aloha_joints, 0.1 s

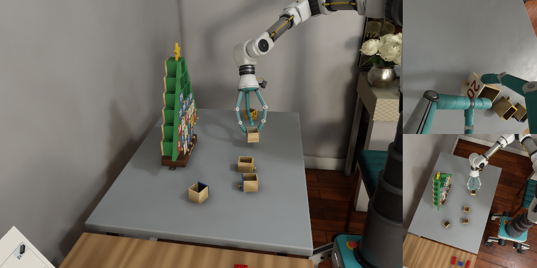R joints 85 61 -106 111 104 -54 -58, 491 -189 59, -8 47 -88, -14 87 47, 44, tips 0 30 179, 26 12 202, -24 12 202. Torso joints 388. Camera 515 976 653, 12 -88 -47, -99 -12 -5
[1.490, 1.057, -1.857, 1.935, 1.821, -0.940, -1.020, 0.25, 0.000, 0.030, 0.179, 0.026, 0.012, 0.202, -0.024, 0.012, 0.202, 0.388]

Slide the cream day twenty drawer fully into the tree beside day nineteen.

[1.619, 1.088, -1.912, 2.116, 1.593, -0.913, -0.461, 0.17, 0.000, 0.029, 0.180, 0.017, 0.010, 0.200, -0.015, 0.011, 0.200, 0.386]
